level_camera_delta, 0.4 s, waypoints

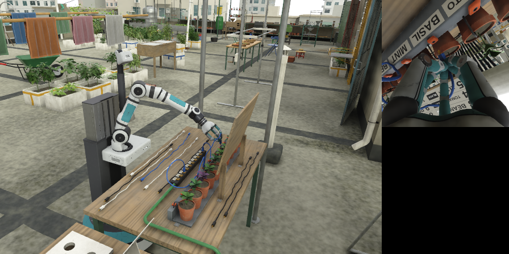R 220 851 1739, 71 62 -34, 56 -78 -27, 2, tips 0 -5 138, 10 -5 145, 10 5 143, -8 6 143, -9 -3 144. Base. Camera 983, 1 40 92, 100 -3 0

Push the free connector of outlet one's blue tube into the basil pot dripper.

R498514501501499500532t500519483i458515450m473471456r527469455l543514450
